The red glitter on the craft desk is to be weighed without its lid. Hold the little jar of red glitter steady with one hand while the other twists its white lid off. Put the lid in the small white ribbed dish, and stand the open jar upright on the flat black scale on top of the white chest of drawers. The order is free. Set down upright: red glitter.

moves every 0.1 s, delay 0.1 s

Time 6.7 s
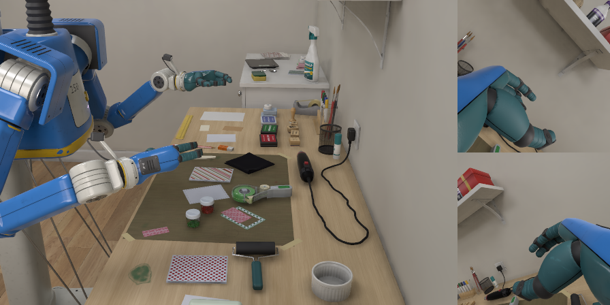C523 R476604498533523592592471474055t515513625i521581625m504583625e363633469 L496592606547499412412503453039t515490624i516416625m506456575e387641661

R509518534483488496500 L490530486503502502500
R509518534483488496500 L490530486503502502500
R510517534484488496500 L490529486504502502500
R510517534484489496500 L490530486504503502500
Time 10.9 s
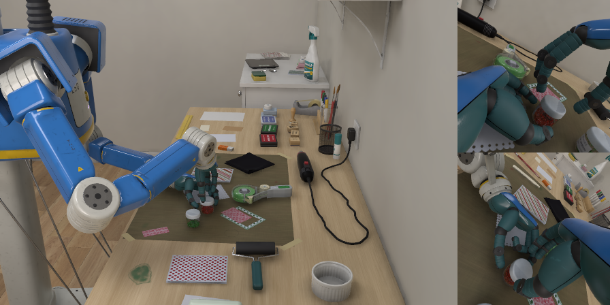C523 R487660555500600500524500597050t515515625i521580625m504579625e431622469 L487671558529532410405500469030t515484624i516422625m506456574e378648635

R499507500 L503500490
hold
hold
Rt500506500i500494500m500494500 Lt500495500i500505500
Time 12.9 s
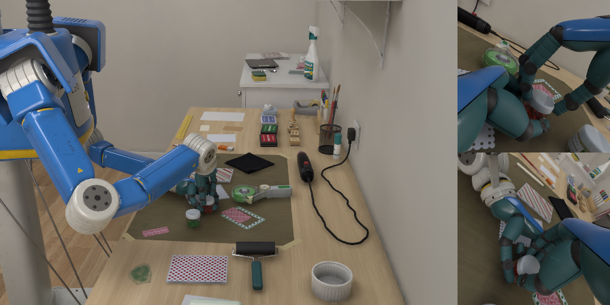C523 R487664555500600500523500597033t515523624i521570625m504572626e431623470 L488672554529533410405500469013t516472624i515434625m506456569e379649631

Lm500500497
R500500499 L499499501
R500502499 L500500500m500500497
R499502499500499500500 L500500499
R499502499500497500500 L500500498
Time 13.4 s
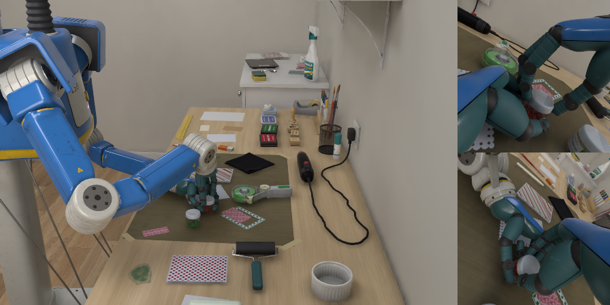C523 R487664555500600500523500597033t515523624i521570625m504572626e431623470 L488672553529532410405500469012t516472624i515434625m506456564e379649630

R500502499499493500500 L501500497t503467486m500499499
R500501499499488500500 L501499497
R500501499499481500500
R500501500500474501500 L500499499
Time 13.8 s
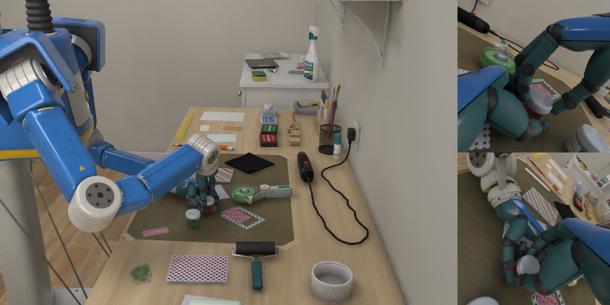C523 R487664555500600500512500599033t516523624i521570625m504571625e432622470 L488672552529532410405500469011t516471623i515436625m507455562e380649629

R499501500500468501500
R499501500500466501500t499537485
R498501500500464500500t495537486m501488496
R498501500500463500500t492535486i500476492 Lt503467486i506532485
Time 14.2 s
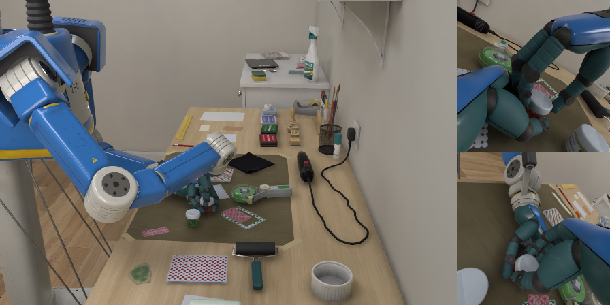C523 R487664555500600500470500596031t523524624i520571625m503569625e440618474 L489672552530533410405500468010t516471623i516438624m507455561e379649628

R498501500499462500500
R499500499499460500500t489535487
R499500499499455500500 Lt500466485i505526487
R500500499500448500500t487534487
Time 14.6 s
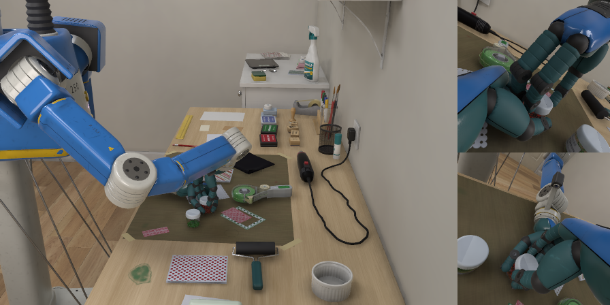C523 R487664555500600500428500569031t525524624i520571625m503569625e449614482 L489672552531533411405500467009t520472624i516442623m507455559e379649627

R500499499500444500500e530475538
R500499500499442500500t486534487e533461535
R500499501499443500500e533452534
R501499501499444499500t499535487i499478493m502484495e527453533 Lt497466485
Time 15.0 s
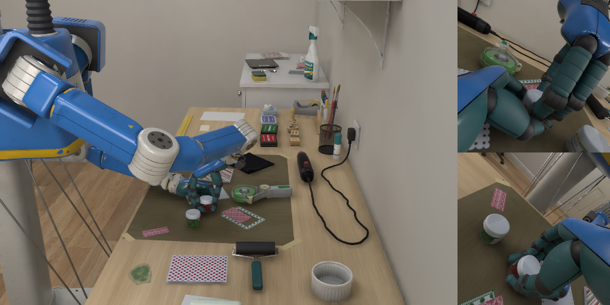C523 R487664554499600500400499493033t510523624i522569625m504572626e464599498 L489672553530532410405500468010t520472624i516441624m506454560e379649629

R500499502500444500500t502534488i499480494m501484495e519460532
R500498502500444500500t504531489i498483495m501485495e513467528
R499498502500455500500t505531490m500485495
R499498501500476500500t506531490
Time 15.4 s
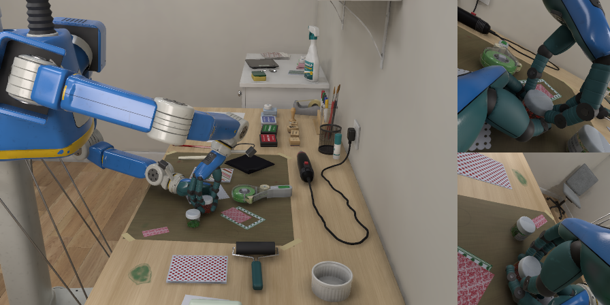C523 R488664554499600499425499434033t508523624i522568625m505573626e469588507 L489672553530532410405500469010t518473624i516442623m506454560e379649629

Rt507533489i499482494
Rt506534488i499481494m500485495
Rt506535488
Rt504527492i498485495m500488496
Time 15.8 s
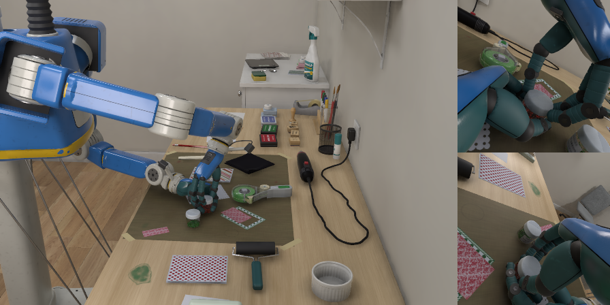C523 R488664554499600499433499426033t510522624i522568625m505572626e470586509 L489672552530532410405500469010t518473624i516442623m506454560e380649629

Rt501509498i499495499m500496499
Rt500499500i500501500m500501500
Rt500497500i500503500m500503500
Rt500495500i500504500m500505500
Rt502490500i500510500m500510500
Rt503490500i499510500m499506500
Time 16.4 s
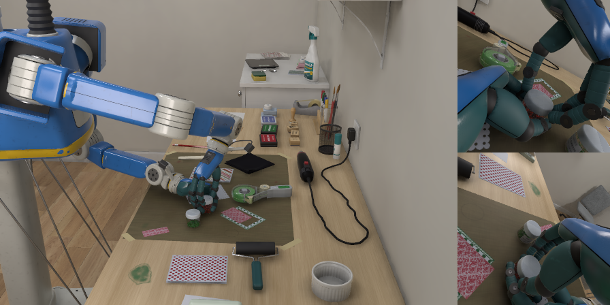C523 R488664555499600499433499426041t511520624i522573625m505577626e470586509 L489672552529532410405500469010t518473624i516442623m506454560e380649629

Rt504490500i499505500m499501500
Rt504491500i499500500 Lt498465484
Rt504492500
R500500500500503499500
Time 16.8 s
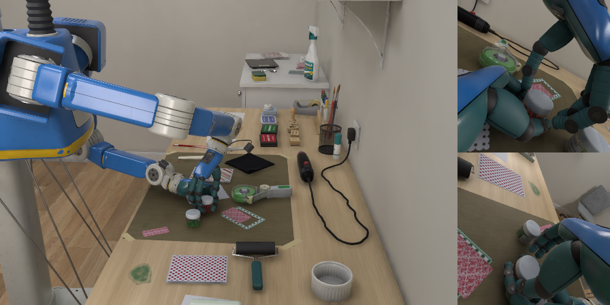C523 R488664555499600500433499425050t514515624i521580625m504580626e470586509 L489672552529532410405500469010t518473624i516442623m506454560e380649629

R500499500500522499500
R500498499500544499500e497508485
R500498498500557500500t502493501
R499498498500560500500t500499500
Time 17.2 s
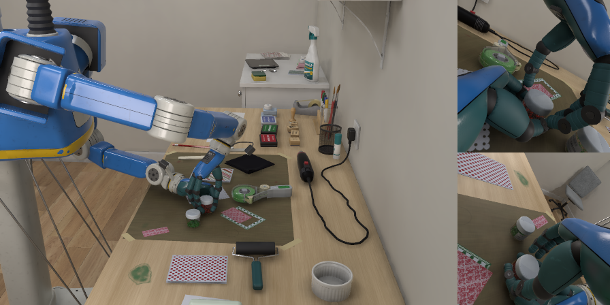C523 R488663555500600500410500455055t517510624i521579625m504580626e469589504 L489672552529532410405500469010t518473624i516442623m506454560e380649629

R498498499500560500500t499504500e490508461
R498497499500560500500t498505500m500499499
R498497500501561500500
R498497500501560500500t499502500e479504449
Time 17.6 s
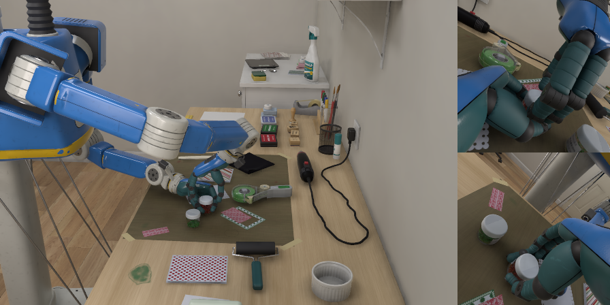C523 R487663555500600499403501526053t516512624i521579625m504580625e465591491 L489672552529533410405500469011t518473624i516442623m506454560e380649629

R499498500501559500500
R499498500500558500500t500501500m499502501
R498499500500555500500m500501501e478493461
R498498501500551500500
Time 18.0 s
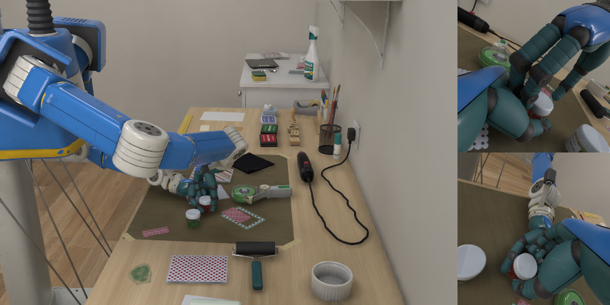C523 R487663554500600499452501588051t515514624i521579625m504579625e456591472 L489672552529533410405500469011t517473624i516442623m506454560e380649629

R499499501500546499500 Lt497464485
R498499502501543499500e487495482
R498499503501540500500e482517487
R497500503501543501500e471545491
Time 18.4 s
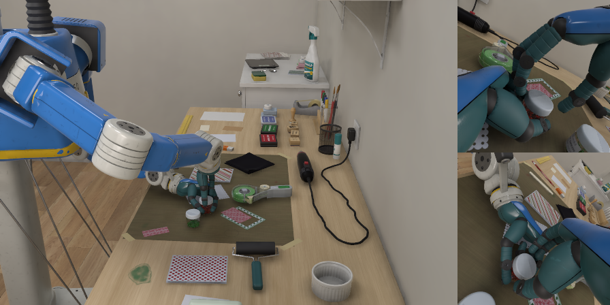C523 R487663555500600499516501599050t515514624i521579625m505579626e450587462 L489672552529533410405500469011t517473624i516442623m506454560e380649629

R499500502500548500500e462567501
R501500500499554499500
R502500500499558499500
R502500501499560499500
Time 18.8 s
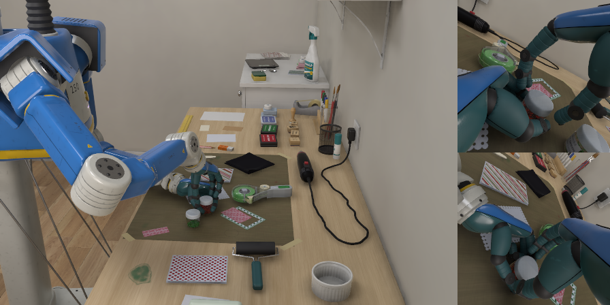C523 R487663555498600500571501570050t515514624i521578625m504579626e438608462 L489672552529533410405500469011t516474624i516442623m506454560e380649629

R501501502499561499500
R500501501498561499500 Lt498464484i504524488
R500501501498561499500
R499500501498551500500
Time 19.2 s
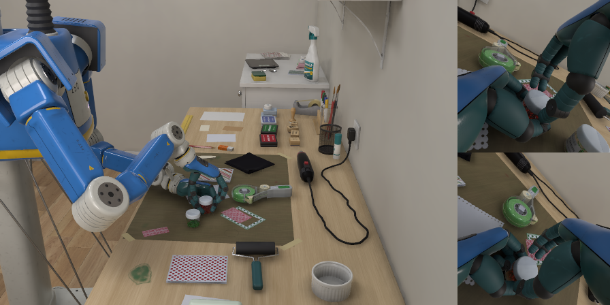C523 R488663555500600501599501486050t515514624i521579625m504579626e433630484 L489672552529533410405500469011t516473624i518442624m506454560e380649629

R498500502499530500500
R498500501499511500500 Lt499464484i501523488
hold
hold
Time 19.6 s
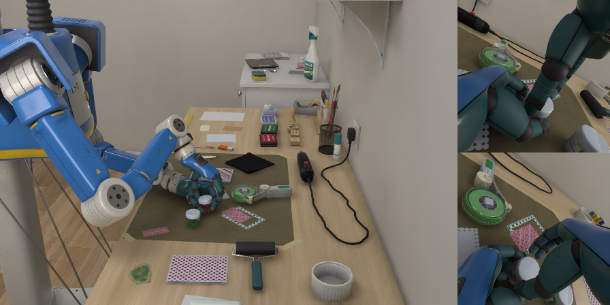C523 R488664555500600501587500451050t515514624i521579625m504579626e432633492 L489672552529532410405500469011t516473624i519442624m506454561e380649629

R497499501
R494498502t500506500i500494500m500494500
Rt500512500i500488500m500488500
R497499501t500511500i500488500m500487500
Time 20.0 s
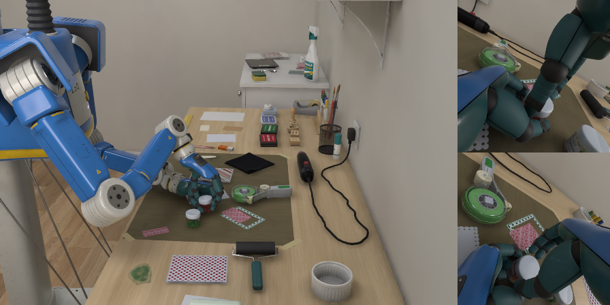C523 R487664556500600500587500451047t515516624i521578625m504578626e432633493 L489672552529533410405500469011t516473624i519442624m506454561e380649629

Rt500501500i500498500m500500499
Rt501513497i500492498m500497498 Lt501464484i502523489
Rt502528491i499483494m500492496
R498499501500498500500t503536486i499476491m500487495
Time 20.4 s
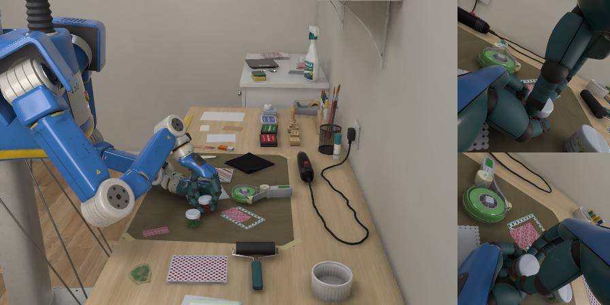C523 R486664556500600500587500451037t516521625i521573626m504573626e432634493 L489672552529533410405500469011t516473624i518442624m506454561e380649629

R498498501500489500500t503533487i499475492e503494487
R498498500500476500500t503534487i499473491m501484495
R499498500500462500500
R499498500500452500500t503534487
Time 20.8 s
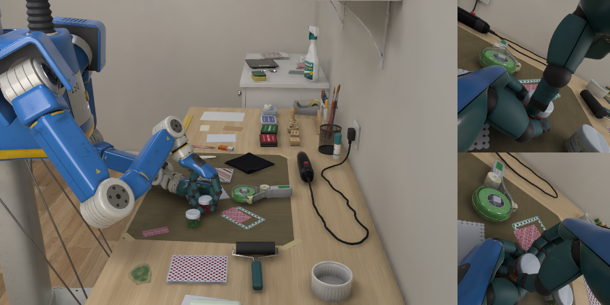C523 R486664556500600500593500464033t516524624i521573625m504573625e433632488 L489672552530532410405500469011t516474624i516442624m507454560e380649629

R498498500500446500500e503467448
R498497500501446500500
R498497500501446500500
R498497500501446500500
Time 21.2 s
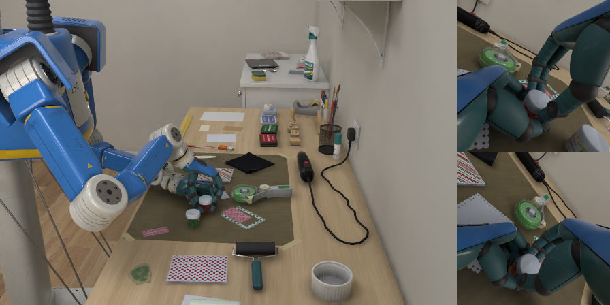C523 R486664556500600499592501540033t516524624i520572625m504572625e435616466 L489672552530533410405500469011t516474624i516442624m507454560e380649629

R498497500501447501500
R498496501501448501500e527449488
R499496501501451501500e528454497
R499495501501455500500
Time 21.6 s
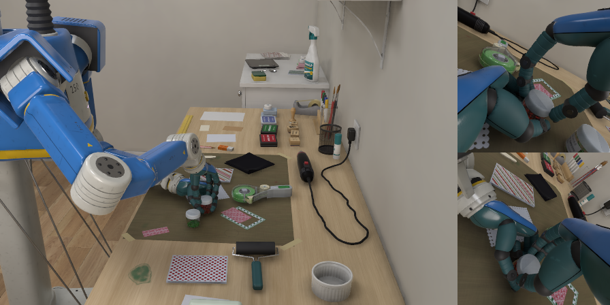C523 R485664555500600498550502587033t515524624i520571625m504572625e441602460 L488672552530533410405500469011t516474624i516442624m507454560e379649629

R499495501501455501500
R498495501501452501500
R498495502501449501500
R498495502501446501500
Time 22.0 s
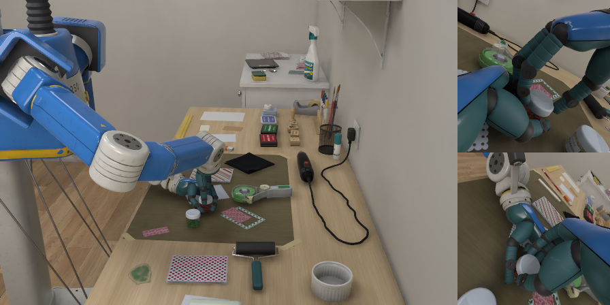C523 R486663555500600499481501598033t516523624i520571625m504572625e452595467 L489672552530533410405500469011t516474624i516442624m507454560e379649629

R498494502501445501500t503536486i500475492
R498494502500446501500
R497494502500445501500
R497494502500445501500e523490547
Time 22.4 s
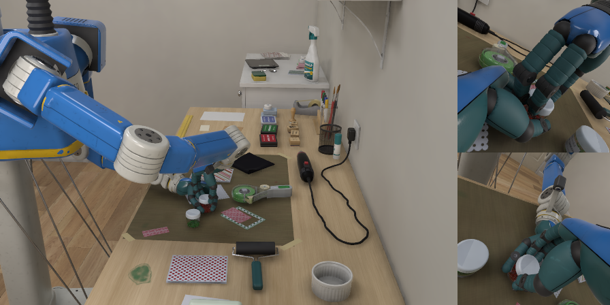C523 R486663555501600500420501560033t516522624i522570625m504571625e461595483 L489671552530533410405500469011t517474624i516442624m507454560e379649629

R497494502500450501500e520485542
R498494501499463501500e514486531
R497494501499474501500
R497494500499480501500
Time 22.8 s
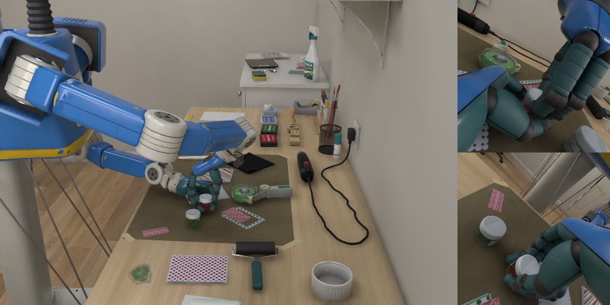C523 R487662555500600500400500509033t516522624i522570625m504570625e466591494 L489671552530532410405500469010t518473624i516442624m507454560e379649629

R497494500500481500500
R497495501500481500500
R497494501499481500500
R497494501499482501500
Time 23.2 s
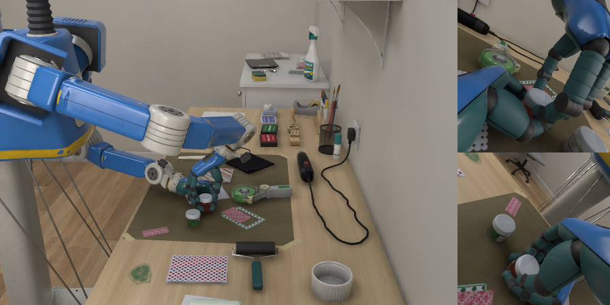C523 R487662555500600501402501480033t516522624i522570625m504570625e468590500 L488671552530532410405500469010t518473624i516442624m507454560e379649629

R497495501499482501500
R497495500499481501500
R497495500499481501500 Lt497464483i504522489
R497495500499481501500e503491509
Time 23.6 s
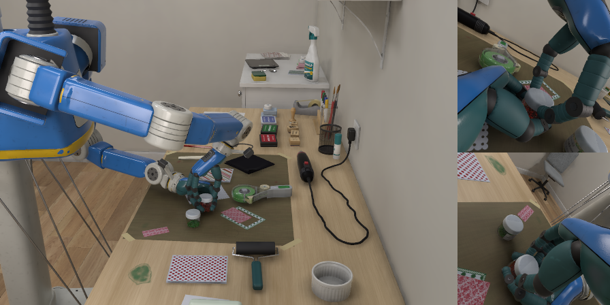C523 R487662555500600500409500460033t517522624i522569625m504570625e468589503 L488671552530532410405500469010t519473624i516442624m507454560e379649629

R498497500499482500500e505486511 Lt503461484i506531484
R499498500500482499500
R499498500500484500500e503490508
hold
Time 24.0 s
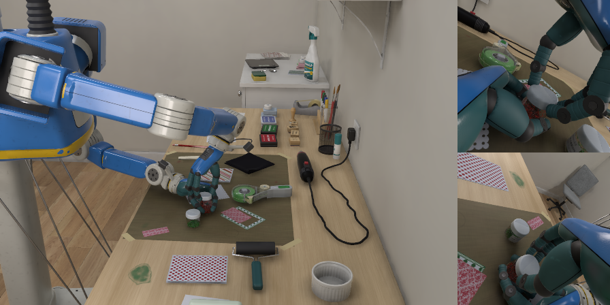C523 R486661555500600500422500438033t515522624i522570625m504571625e470585507 L489672552529533410405500469010t517473624i517442624m506454561e380649629

R499498500500497500500 Lt502460483i506532483
hold
hold
hold
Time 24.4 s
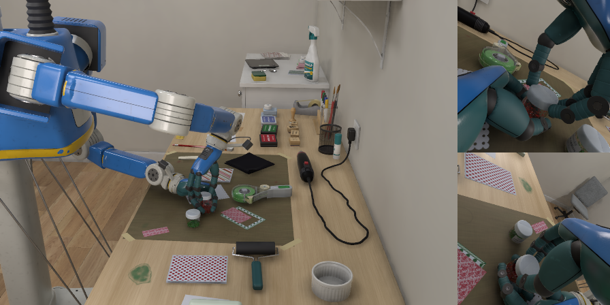C523 R486661555499600500427500431033t515522624i522570625m504571625e470583508 L489672552529533410405500469010t518472624i516442624m507454561e380649629

hold
R500499499t504538485i498477492m500487495
hold
hold
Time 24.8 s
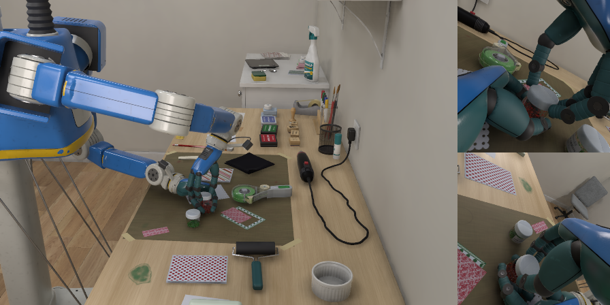C523 R486661555499600500427500432033t515522624i522570625m504571625e470583508 L489672552529533410405500469010t518472624i516442624m507454561e380649629

hold
R499489500500511500500t504535488i498478493m501488496
R499479499500523500500t504528491i498483495m501491497
R501472497500534499500t503524493i499486496m501492497
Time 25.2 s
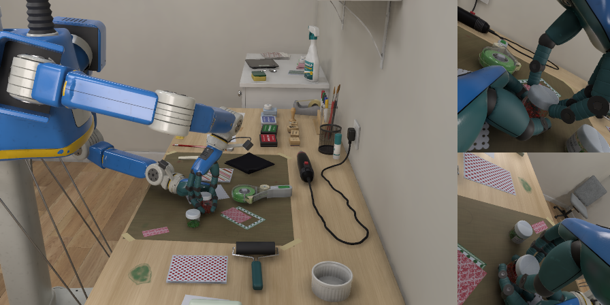C523 R486660555499600500424500435033t515522624i522570625m504571625e470583507 L489672552529533410405500469010t518472624i516442624m507454561e380649629

R503471494500539500500t502521495i499488497m501493498
R510474488500542501500t501518496i499489497m500494498e496492470
R516481481501541502500t501516496i499490497m500495498e493493466
R523488472502542502500t501516497i500491498e491496463
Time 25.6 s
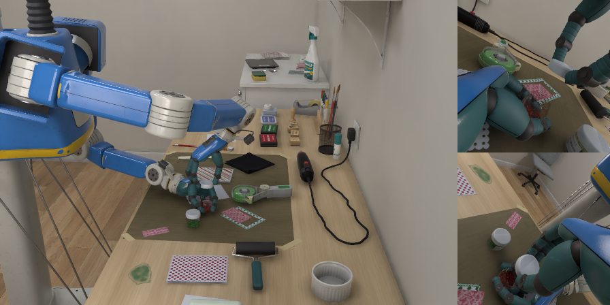C523 R489648552500600500401500487035t516521624i520571625m504571625e469580493 L489672552529533410405500469010t518472624i516442624m507454561e380649629

R527493466502542502500t501515497m501496499
R530496464502542502500t500514497i500492498
R530497464502542502500
R530497464502541502500t500513498e486501471
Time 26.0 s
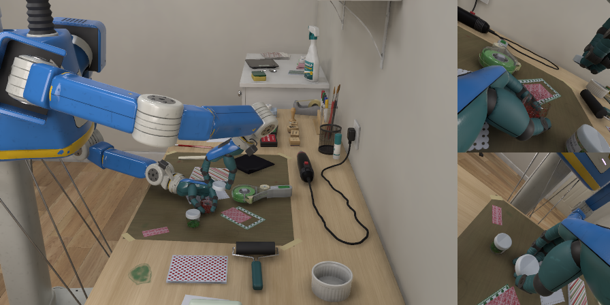C523 R498646541498600503407497537035t516521624i521571625m505571625e465580482 L489672552529533410405500469010t518472624i516442624m507454561e380649629

R531497464502541502500i499492499e486498473
R530497465502541502500
R530497464502542502500t501513497
R530497463502542502500
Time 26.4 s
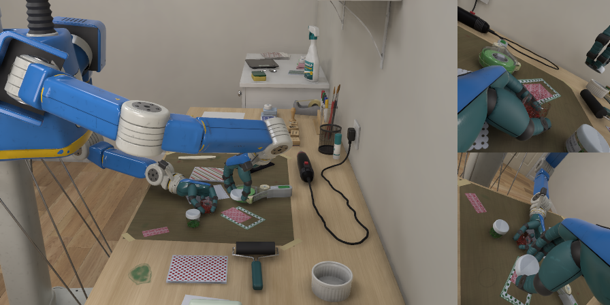C523 R511646527497600507442493581035t515521625i521571625m505572625e459580471 L489672552529533410405500469010t518472624i516442624m507454561e380649629

R530498463503541501500
R532500460505540498500e481502477
R535501457507540496500e482502479
R536502455507540494500
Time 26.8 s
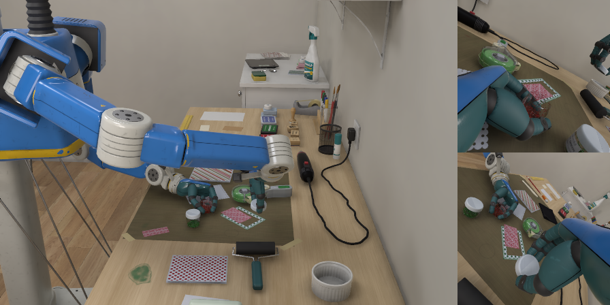C523 R523645511501599512496488599035t516521624i521571626m505572625e451581461 L489672552529533410405500469010t518472624i516442624m507454561e380649629

R536502455507540494500
R536502455507540494500
R536503456508540494500
R537503456508540493500e490506494
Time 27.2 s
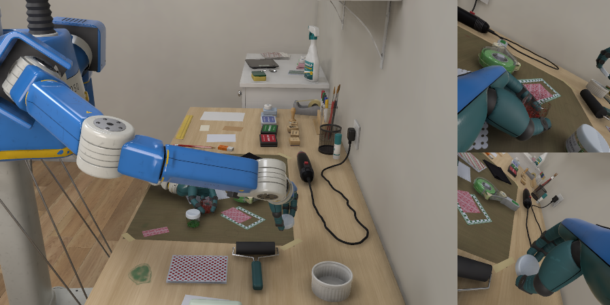C523 R539647493516597518546477586035t516521624i521571626m505572625e444583455 L489672552529533410405500469010t518472624i516442624m507454561e380649629

R536503457507539493500
R536503458506540494500
R532505464506539494500
R523508475504533494500
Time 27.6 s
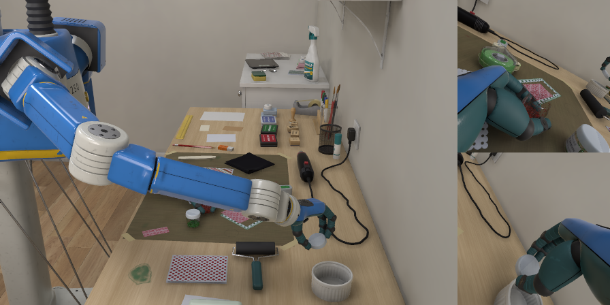C523 R556649473534593513584464540035t516521624i521571626m505572625e443585454 L489672552529533410405500469010t518472624i516442624m507454561e380649629

R513511488502526495500
R508513496501521497500
R505513499501518497500
R502516500500516497500
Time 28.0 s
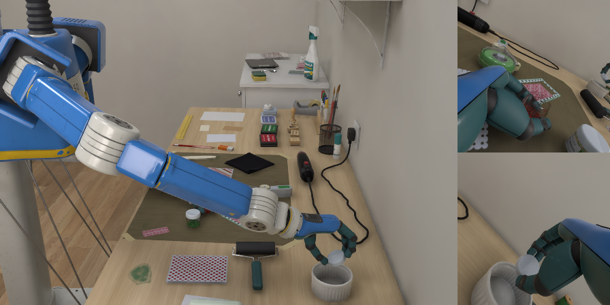C523 R562653467541591505590458509035t516521624i521571626m505572625e447580457 L489672552529533410405500469010t518472624i516442624m507454561e380649629

R499517500499512498500
R498516501
R498512500499502500500
hold
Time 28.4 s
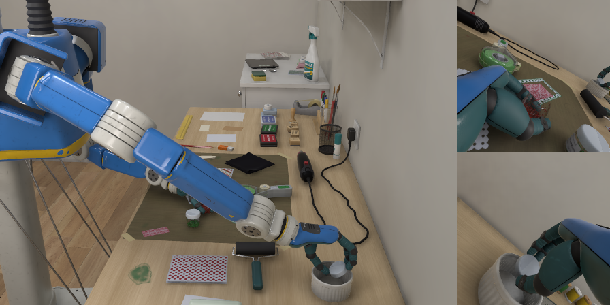C523 R562660466544590498589456494035t516521624i521571626m505572625e453578462 L489672552529533410405500469010t518472624i516442624m507454561e380649629

hold
hold
hold
hold
R499497503
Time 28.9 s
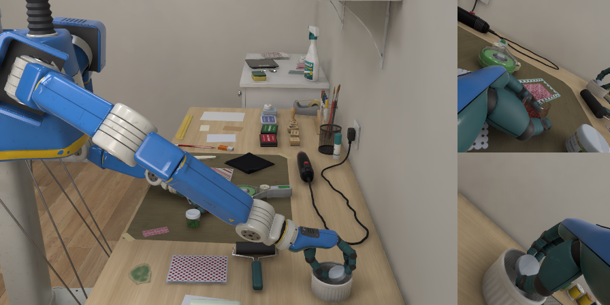C523 R562662466544590497590456494035t516521624i521571626m505572625e453580463 L489672552529533410405500469010t518472624i516442624m507454561e380649629

hold
hold
R499498501
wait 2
Rt501506499i500496499m500498499
Rt499500500i500499500m500499500
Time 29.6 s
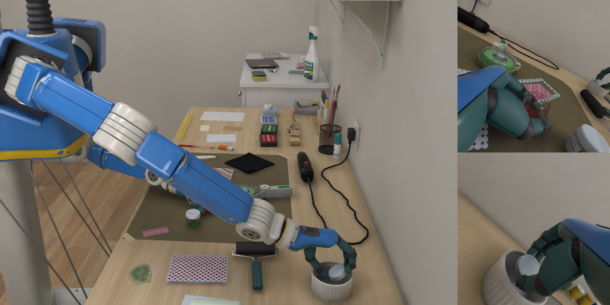C523 R562662466544590497590456494035t516521624i521571626m505572625e453579463 L489672552529533410405500469010t518472624i516442624m507454561e380649629

Rt500498500i500502500m500502500
Rt500496500i500504500m500504500
Ri500504500m500504500
Rt500498500i500503500m500503500
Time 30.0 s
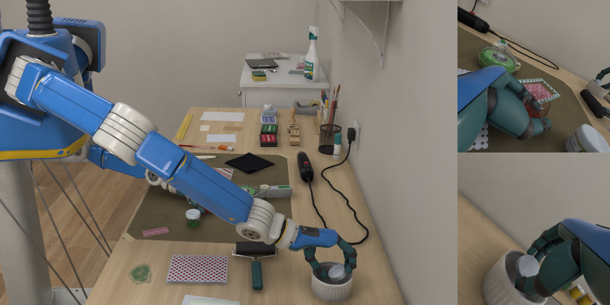C523 R562662466544590497590456494040t515519624i521573626m505574626e453579463 L489672552529533410405500469010t518472624i516442624m507454561e380649629

hold
hold
Le503499504
Le507499509
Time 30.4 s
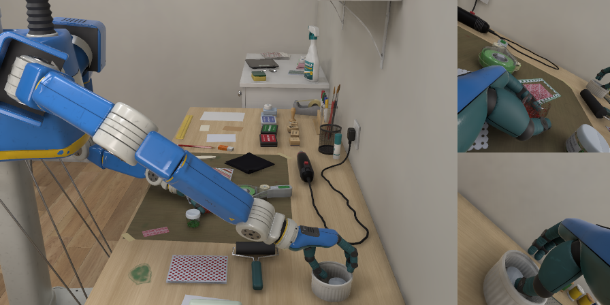C523 R562662466544590497590456494044t515517624i521576626m505577626e453579463 L489672552529533410405500469010t518472624i516442624m507454561e380649629

Le509499513
Le510499514
Le511498514
Le511498514
